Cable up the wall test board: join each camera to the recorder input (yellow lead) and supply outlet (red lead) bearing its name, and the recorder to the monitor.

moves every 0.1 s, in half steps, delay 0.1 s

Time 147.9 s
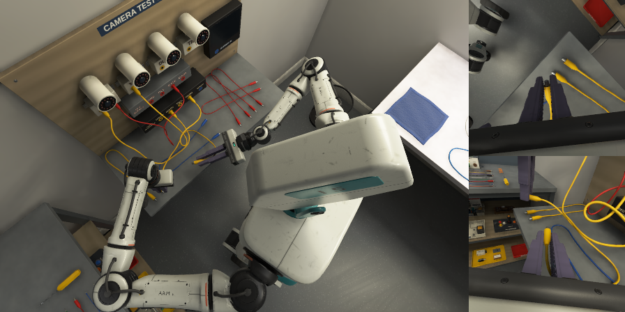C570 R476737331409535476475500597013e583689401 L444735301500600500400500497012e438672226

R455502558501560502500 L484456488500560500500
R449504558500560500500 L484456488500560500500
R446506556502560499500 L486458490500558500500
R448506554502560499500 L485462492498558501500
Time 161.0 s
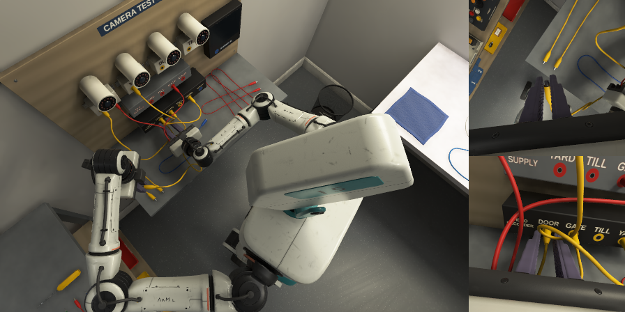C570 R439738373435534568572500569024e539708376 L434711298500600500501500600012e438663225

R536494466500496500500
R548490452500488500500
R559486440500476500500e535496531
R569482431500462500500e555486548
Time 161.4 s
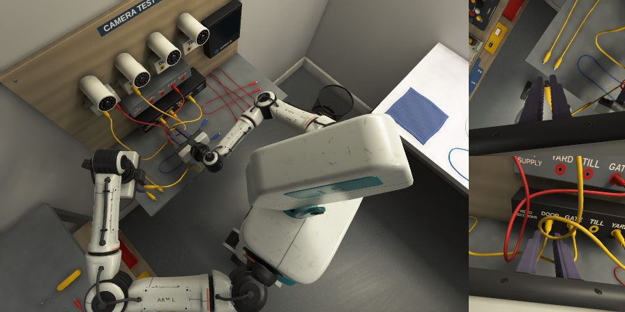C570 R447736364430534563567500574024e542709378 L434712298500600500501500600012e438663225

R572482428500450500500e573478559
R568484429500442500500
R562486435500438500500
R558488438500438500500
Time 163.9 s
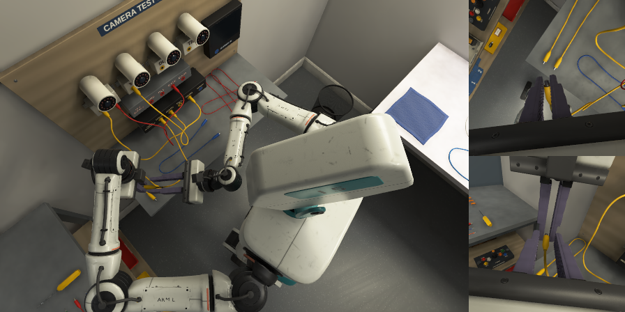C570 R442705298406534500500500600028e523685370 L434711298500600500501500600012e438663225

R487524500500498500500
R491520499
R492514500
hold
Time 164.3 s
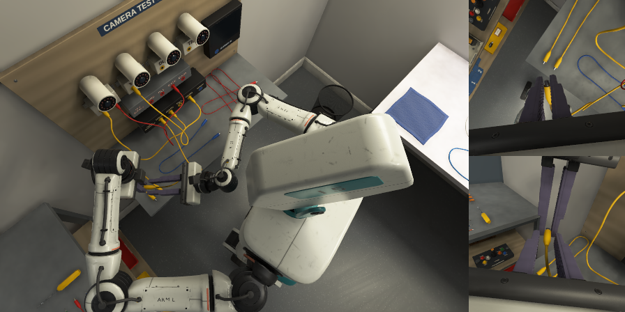C570 R440710298406535499499500600028e524688370 L434711298500600500501500600012e438663225

R498502501500500500472
hold
hold
hold
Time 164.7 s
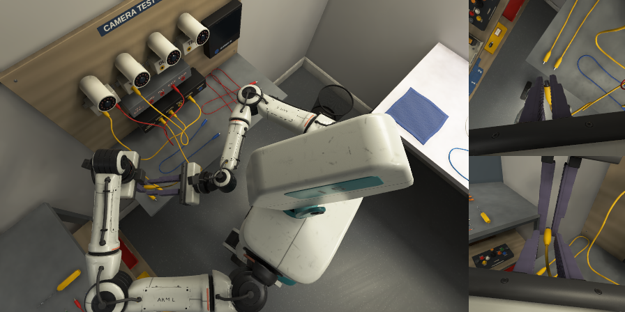C570 R439711298406534499499500600028e524688370 L434711298500600500501500600012e438663225

hold
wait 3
L500500500500500500514
hold
hold
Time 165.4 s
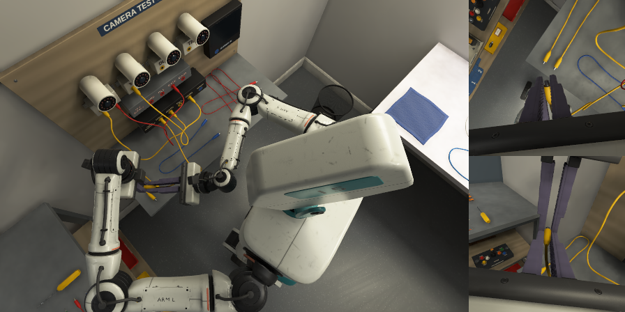C570 R439711298406535500499500600012e524688370 L434711298500600500501500600012e438663225

hold
L496492499
L487480500e504472499
L494466494e505462496
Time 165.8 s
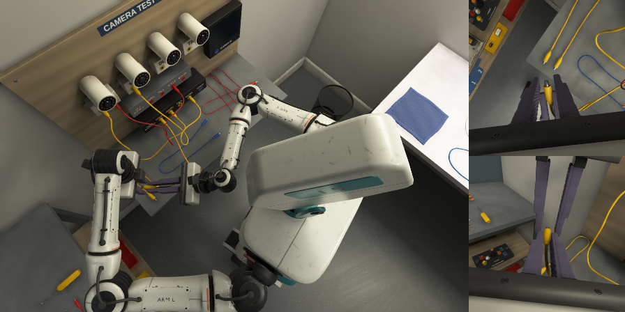C570 R439711298406534499499500600012e524688370 L434711298500600500501500600026e438663225

L516456483e507460483
R506494506500502500500 L529460479e508464479
R513482523500508500500 L530468482e507474481
R522468545500516500500 L519480488
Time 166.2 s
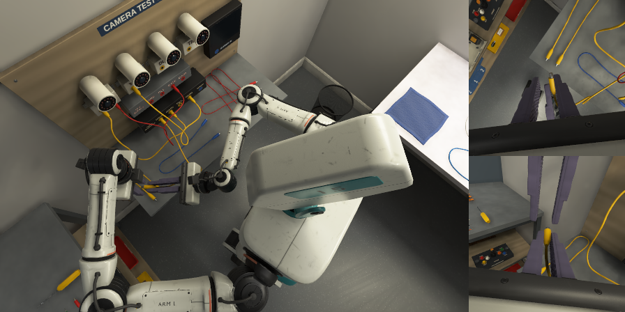C570 R439711298406534500500500600012e524688370 L436703295500600500501500600026e440654222

R533456567500524500500 L509492495
R541450586500528500500
R543450598500532500500
R541456607500534500500 L500500500
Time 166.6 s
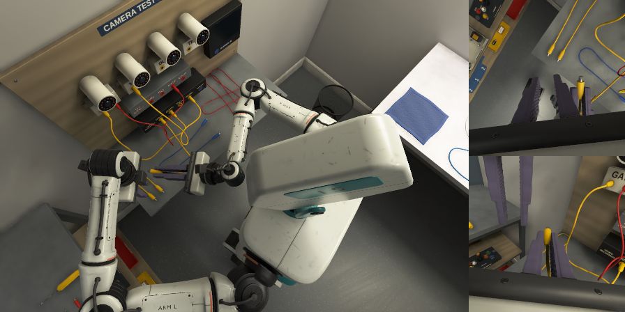C570 R445703309407534511512500599012e527684375 L439700293500600500501500600026e440653221

R539464612500534500500
R537472614500534500500
R534478617502534499500
R532482618502534499500
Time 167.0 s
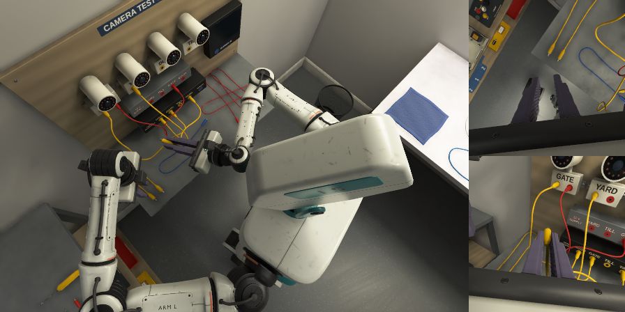C570 R455694335413535536538501592012e533681383 L439700293500600500501500600026e440653221

R534484617500532500500
R530484616500530500500
R521486617500530500500
R505488611500526500500
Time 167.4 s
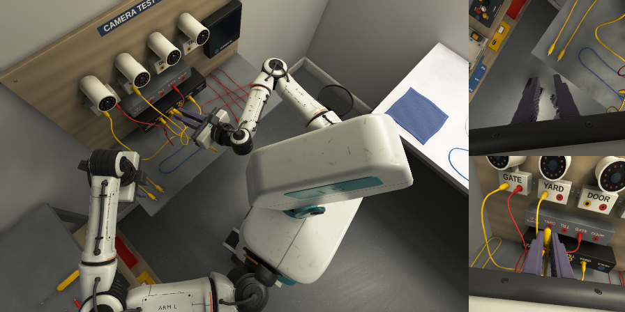C570 R462690361424535555559501581012e544678391 L439700293500600500501500600026e440653221

R487490600502518499500
R470494587502512499500
R458496576500508500500
R456498562
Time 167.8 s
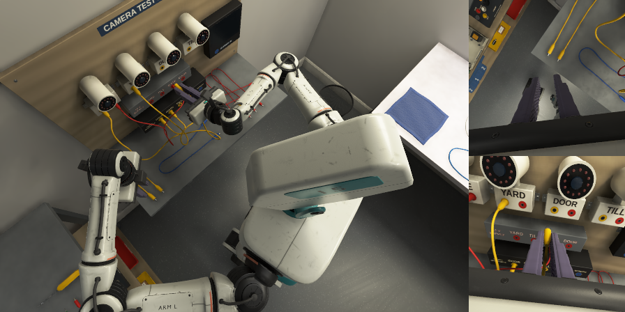C570 R460688383434535566570500571012e552677395 L439700293500600500501500600026e440653221

R461498543
R472500525
R486500510
hold
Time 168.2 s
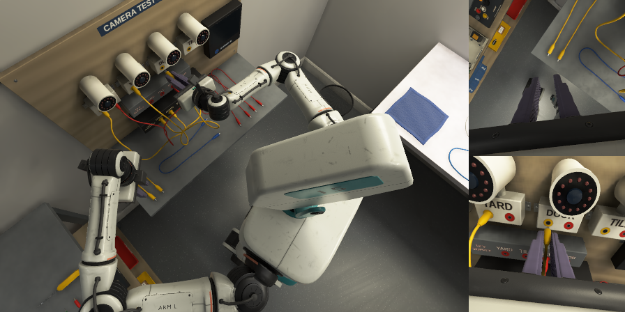C570 R452688393435535567572500570012e553677396 L439700293500600500501500600026e440653221

hold
hold
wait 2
R497498505
R493496511
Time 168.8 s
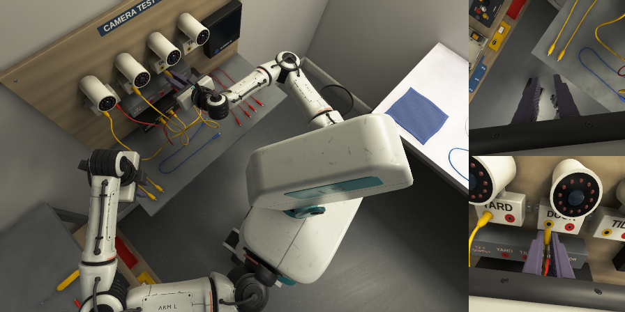C570 R452688394434535567571500570012e553677396 L439700293500600500501500600026e440653221

R491496511
R490498509
R490500509
R492500509
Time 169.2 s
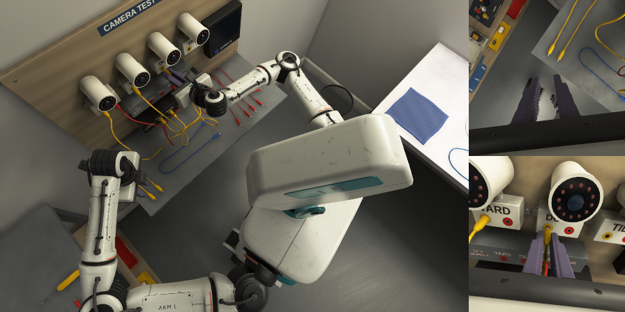C570 R450687396434535567572500570012e553676396 L439700293500600500501500600026e440653221

R494500508
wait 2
R492500509
R489500512
hold
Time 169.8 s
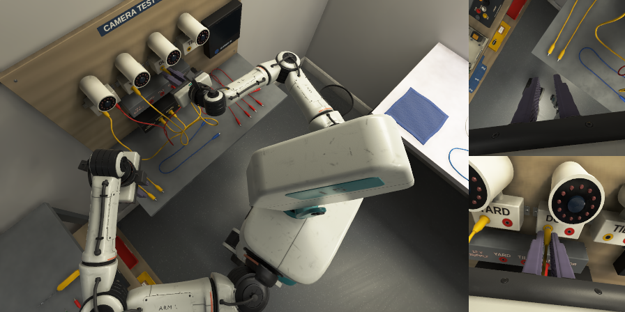C570 R450687396435535567571500570012e553676396 L439700293500600500501500600026e440653221

hold
hold
R494500506
R499502502
R505502496
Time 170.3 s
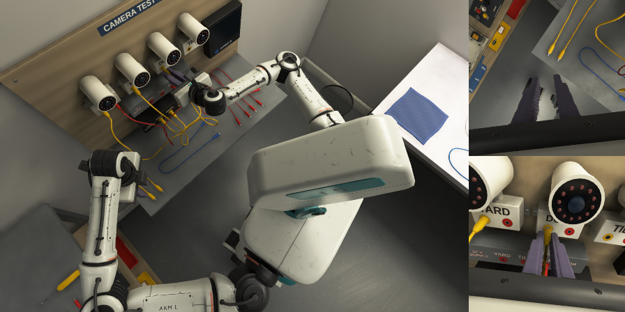C570 R450687396435535567572500570012e553676396 L439700293500600500501500600026e440653221

R508502493
R506502494 L500500500
R502500499500502500500
R497500505
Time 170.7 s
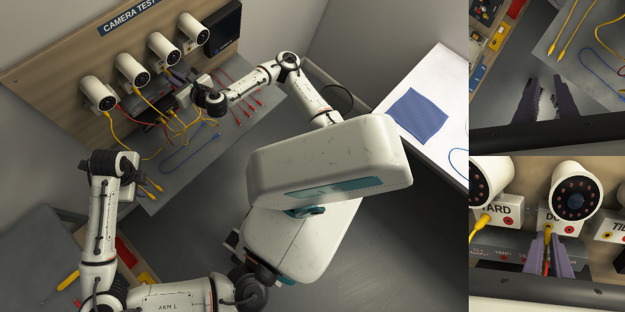C570 R451688395434535567571500570012e553677396 L439700293500600500501500600026e440653221

R492500509
R490500509
R490500509
hold
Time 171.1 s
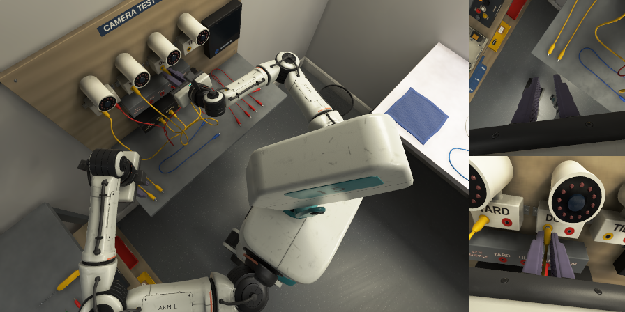C570 R450688396435535567572500570012e553677396 L439700293500600500501500600026e440653221

hold
hold
R494500508
R491500511
R488500514
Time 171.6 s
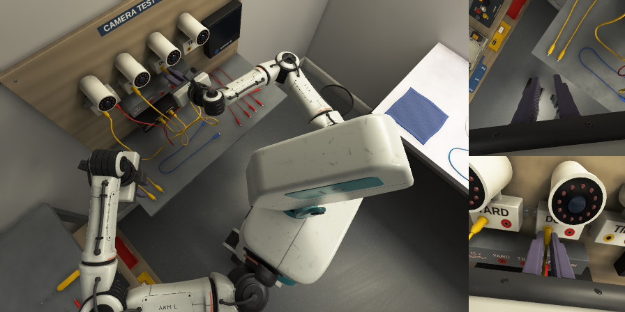C570 R449688397435535567572500570012e553677396 L439700293500600500501500600026e440653221

R486500517
R487500519
R486500521
R484500522
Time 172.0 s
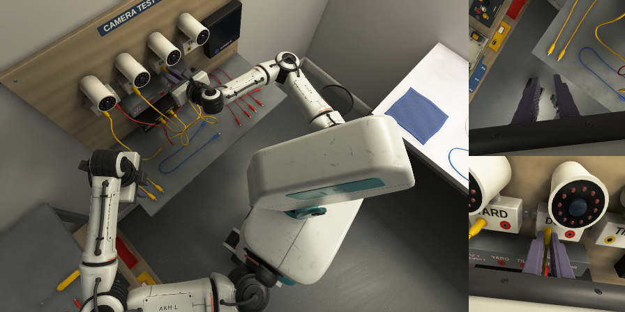C570 R448688398435535567572500570012e552677395 L439700293500600500501500600026e440653221

R485500519
R490500516
R495500510
R499500504
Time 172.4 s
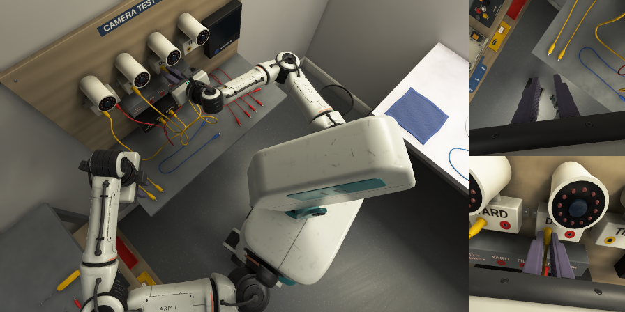C570 R448688398435536567572500570012e552677395 L439700293500600500501500600026e440653221

R502500499
R503500497
hold
hold
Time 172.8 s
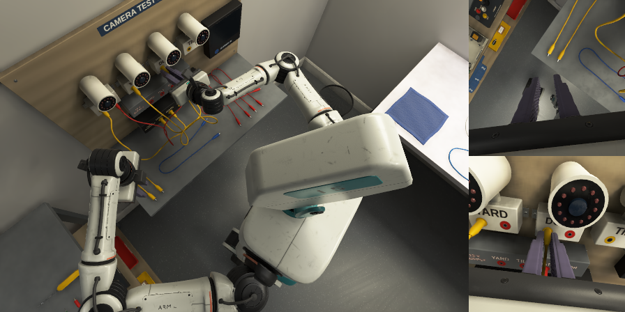C570 R448688398435535567572500570012e552677396 L438700293500600500501500600026e440653221

R504500499500500500512
hold
hold
R503500497
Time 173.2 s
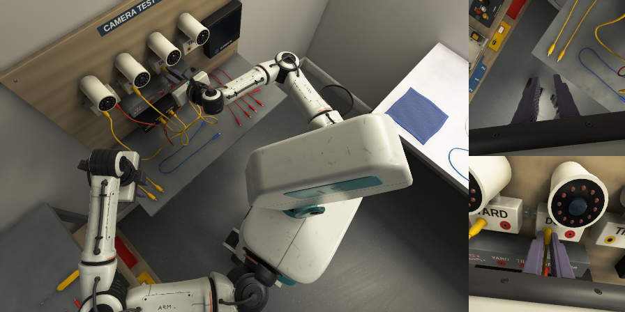C570 R448688398435534567572500570022e553677396 L438700293500600500501500600026e440653221

hold
hold
R508498491 L508502506503506503500
R523496478 L520506517509514508500
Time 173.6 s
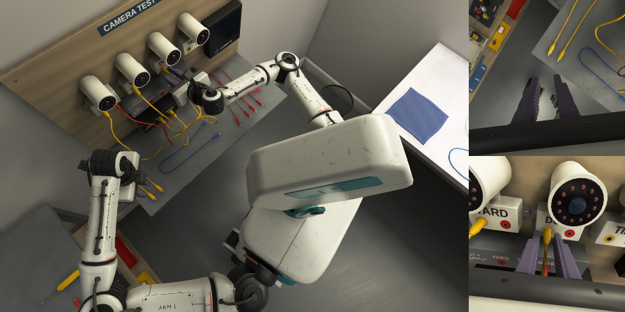C570 R449688398435535567572500569024e553677396 L439700294500600500502500600026e440653221

R538488461 L536508529517524514500
R551480449 L555512542524534518500
R560464442500494500500 L566512553530540522500
R565444438500486500500 L573512559533544525500
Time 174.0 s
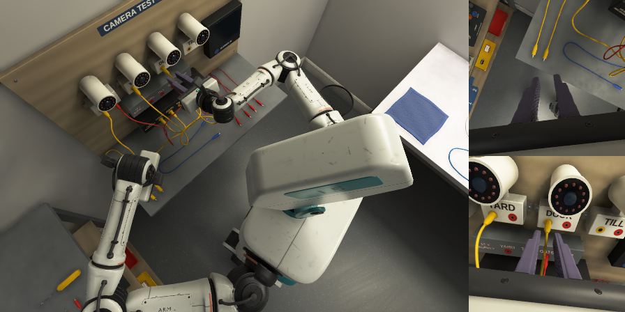C570 R458684388434534567571500570024e553676396 L448703301490598515523487596026e440654219

R567448454486486502500 L576510562533546525500e499508502
R567476479464494507500 L574510565533548525500e499508509
R563506508449504511500 L572508570533548525500
R556528527443512511500 L569508575532548524500
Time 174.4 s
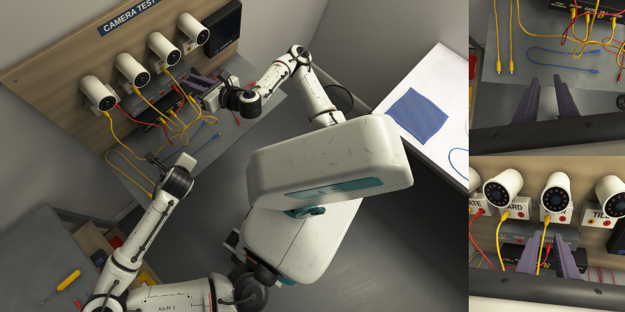C570 R472676380428541556566516574024e561673399 L464705315481588544558474577026e440656220

R550534535443518511500 L567508576532546524500
R549532535447522512500 L567506576533546525500
R552530539449526511500 L567506576533548525500
R555530542449528510500 L570508572533548525500
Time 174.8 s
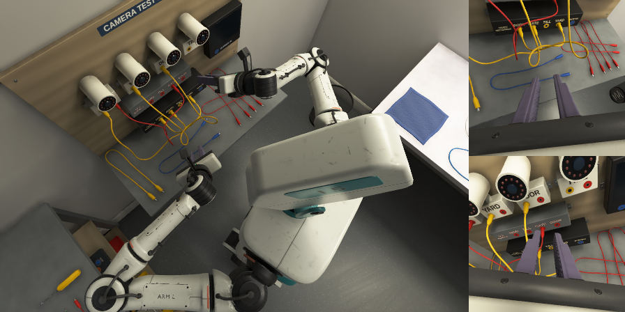C570 R483683388430556545571549550024e579678402 L479706331487571570585472544026e438662227

R557530543450530507500 L575510567533546525500
R557530541454530506500 L578514558535546527500
R554534540456532501500 L584522543533546525500
R556540539455534495500 L589530525530544524500
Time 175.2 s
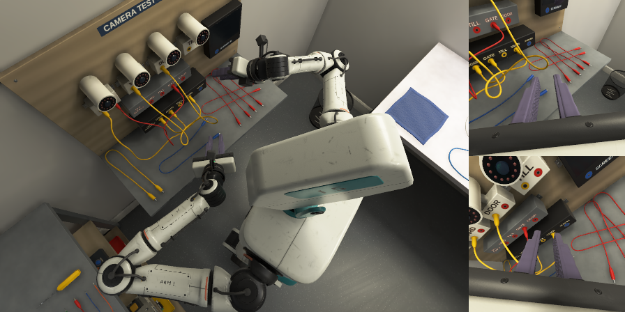C570 R496690397436567538575565512024e597679401 L497709344503549587599484505026e438674235

R555548537455536491500 L583530510527536521500
R549554531459536488500 L574524494521528514500
R543558524461534483500 L549516489511516509500
R539564519463534476500e490502503 L521508494
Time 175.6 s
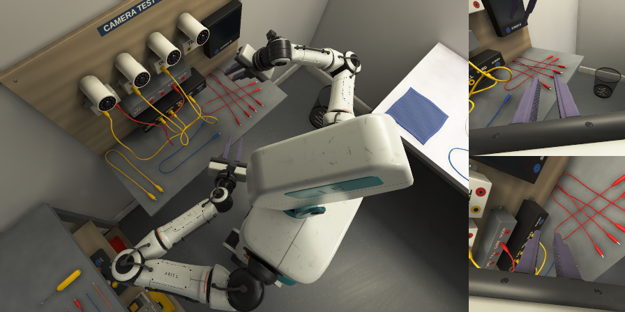C570 R506699403448580530577559476024e606678399 L513714346519536591598498481026e441688238

R533570513464534471500 L504502499500502500500
R528572510465536469500
R527574506469536466500 L496500501500500500500
R525572505472538463500 L498500501
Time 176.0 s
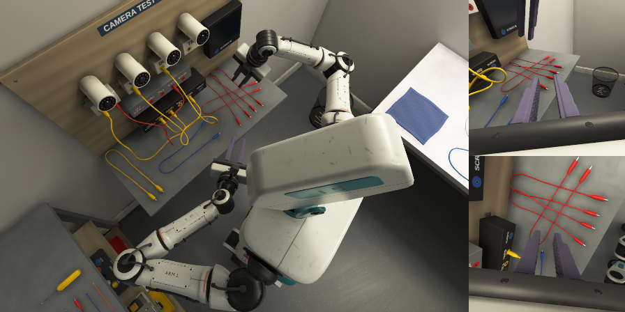C570 R514716407475596513574528439024e601680400 L515715345521535591597500478026e441690238

R521562502477534467500
R515546502484524476500e468500504
R511528501491514484500e482492503
hold
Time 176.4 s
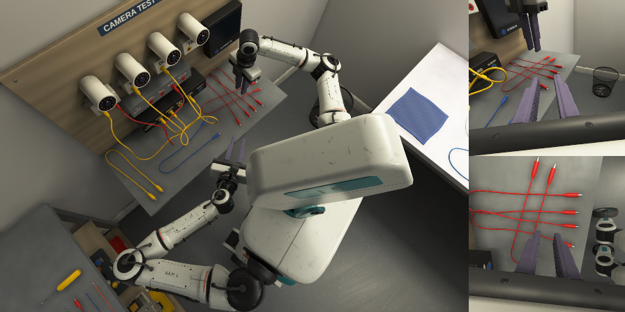C570 R518728407498600500562501421024e591684401 L515715345521535591598500478026e441690238

R500502500499502498500
hold
hold
B500500495
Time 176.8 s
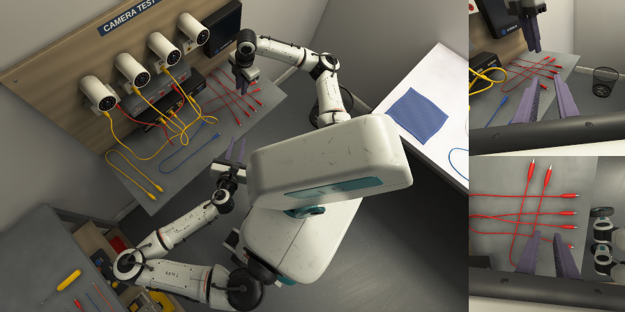C570 R519729407500600499560499420024e590683402 L515715345521535591598500478026e441690238

B500500481
R502500499 B500500463
R504500501 L502500501 B500500450
B500500446
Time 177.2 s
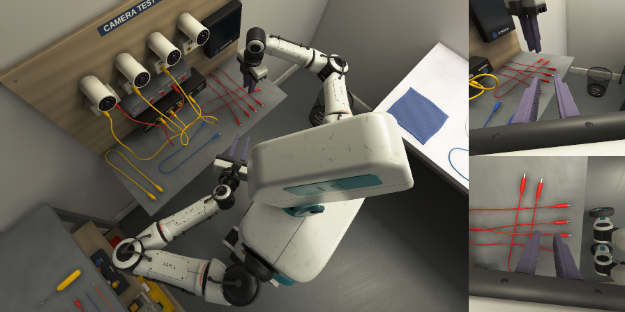C570 R526729409500600500556499417024e597683400 L519715347526535590596500472026e439690244

B500500453
L500500500 B500500468
B500500487
R496500499 L498500499
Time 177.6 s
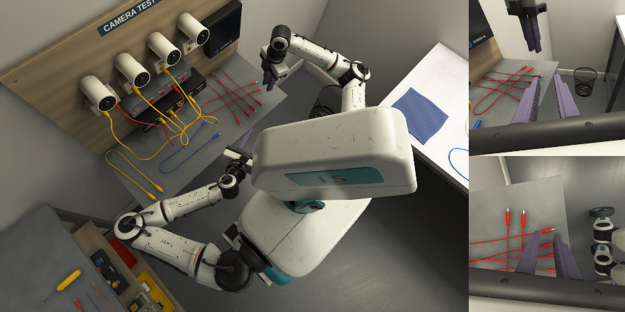C570 R547729413500600499543500410024e616683393 L531715352538535586591500459026e437690262

hold
hold
hold
R498508520 L505520496
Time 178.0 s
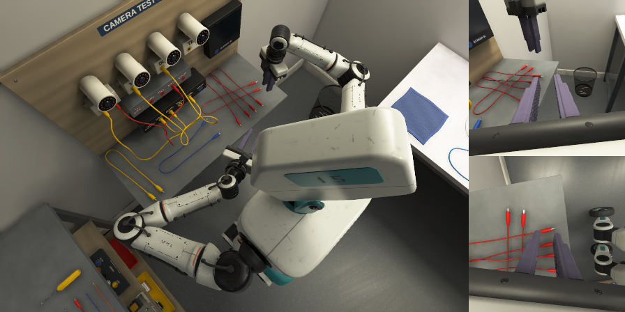C570 R546729413500600499544499410024e615683393 L531715352538535586591500459026e437690262

R496518541 L508544493
R494534561 L514566491
R494550569 L518574490
R495566558 L516566491
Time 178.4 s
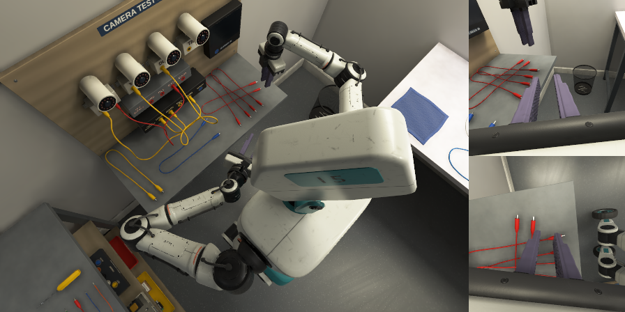C570 R545734422500600499544499410024e613684394 L533726351538535586591500459026e439697260

R498572540 L510550493
R498562521 L505526496
R499548509
R498526501
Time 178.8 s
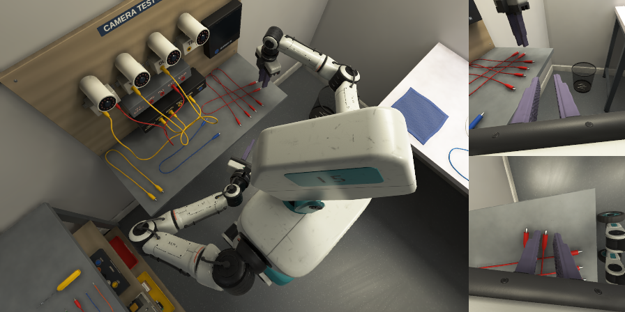C570 R545747430500600499543499410024e610689394 L535734350538534586591500459026e443706257

R500508500 L500500500
R500500500
hold
R500502500500498500500
R498512499500496500500
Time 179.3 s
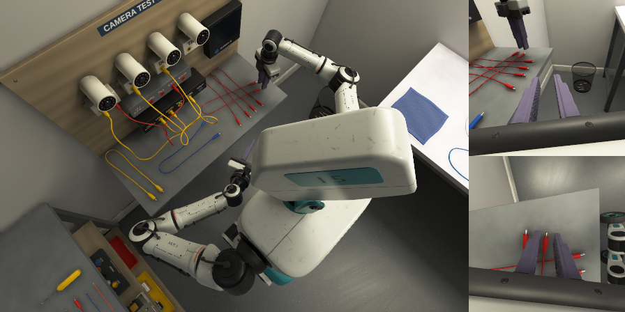C570 R545750430500600499544499410024e610690393 L535734350538535586591500459026e443706257

R498522499500496500500
R498526499
R498522501500498500500
R498518501
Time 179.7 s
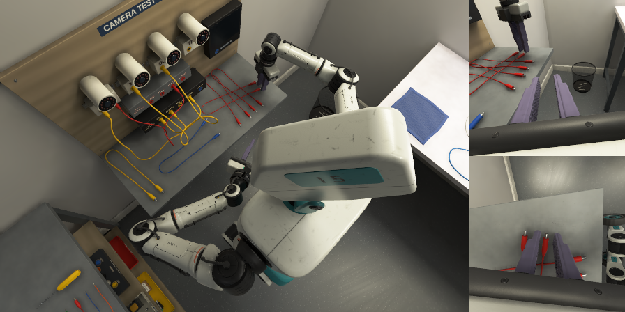C570 R544754430500600499546499411024e609691393 L535734350538535586591500459026e443706258

R500516500
R500510500
R500504500500500500476
hold
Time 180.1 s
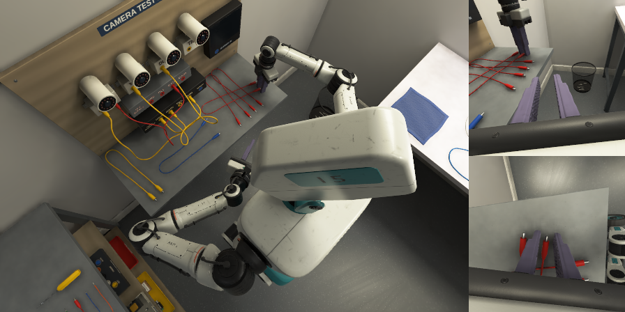C570 R544757430500600499546499411024e609692393 L535734350538535586591500459026e443706258

hold
hold
hold
hold
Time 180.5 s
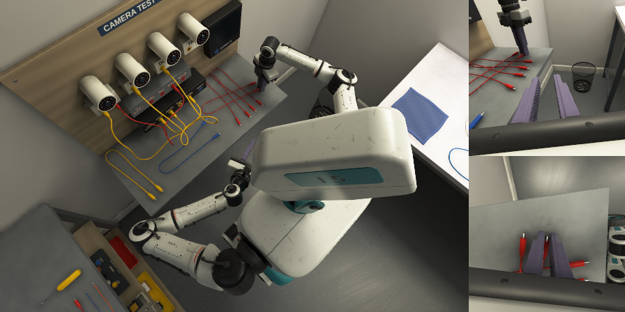C570 R544757430500600499546499411010e609692393 L535734350538535586591500459026e443706258

R502496499
R509484495500496500500
R519474486501490502500
R539480471501478502500
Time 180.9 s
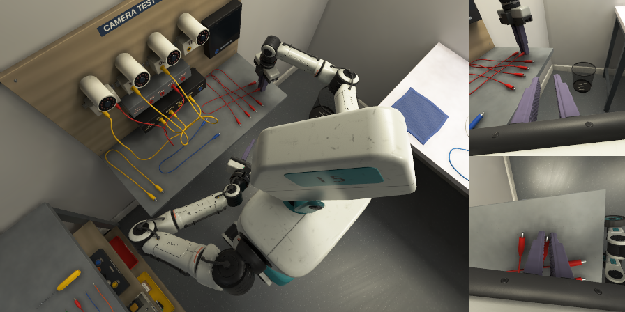C570 R546755429500600500548500412010e610692393 L535734350538535586591500459026e443706257

R560492456500468500500
R568498448498466499500
R568498441498468499500
R562498437498476501500
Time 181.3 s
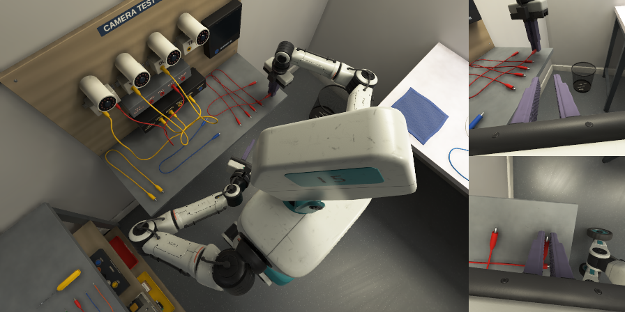C570 R558753419500600500567500425010e624688389 L535734350538535586591500459026e443706257

R554496431498484501500
R537494424498490499500
R516492418498492499500
R486488412498486499500
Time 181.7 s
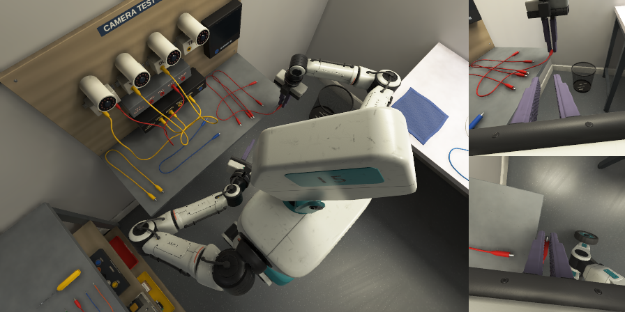C570 R567752406500600500574500433010e639681383 L535734350538535586591500459026e442706257

R455484409498478501500 L501500502
R435484411498474501500e448530529 L504504513
R428484415500474500500 L510508526
R428482422500474500500 L517512536
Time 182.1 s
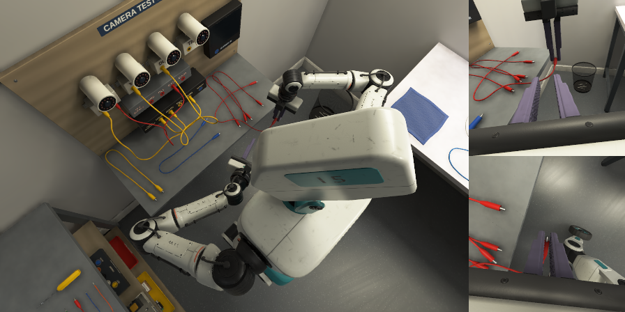C570 R558749384500600500585500447010e635683385 L536735352538535586591500459026e443707259

R436484428498476501500 L519514542
R451488442498482501500 L516514539
R465492461500488500500 L511510530
R481496481500494500500 L507504515
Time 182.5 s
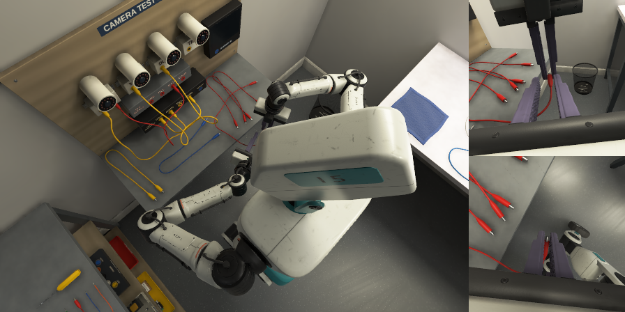C570 R545746370500600500592500461010e617691391 L540738360538535586591500459026e447709266

R494500494498498501500
L500500500
hold
L500502500500498500500
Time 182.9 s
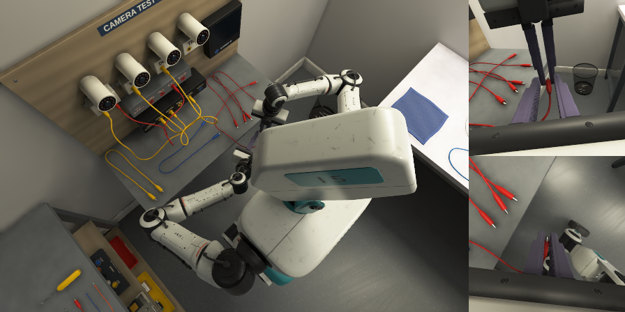C570 R543745368500600499593500462010e614692392 L540738361538535586591500459026e448709268

L501512504498498501500
L504524507498498501500
L505528509498498501500
L507524508
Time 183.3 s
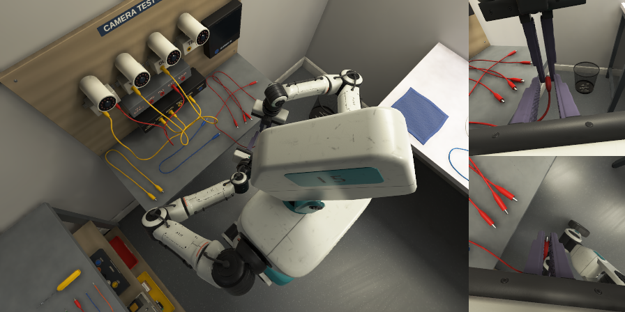C570 R543746368500600499593500462010e614692392 L541742362537536586592500461026e450710268

L504518507
L504514505
L501506504
L501502502500500500474
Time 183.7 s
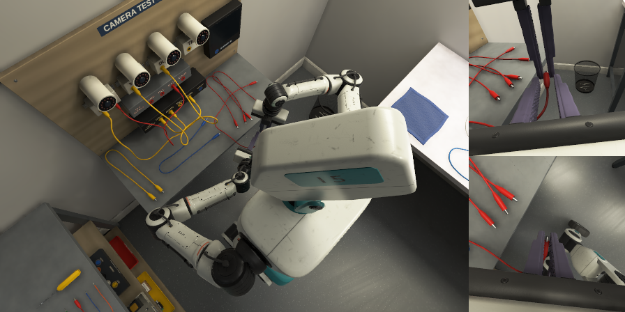C570 R543746368500600499593500462010e614692392 L542745364537536586592500461026e452713269

hold
hold
hold
hold
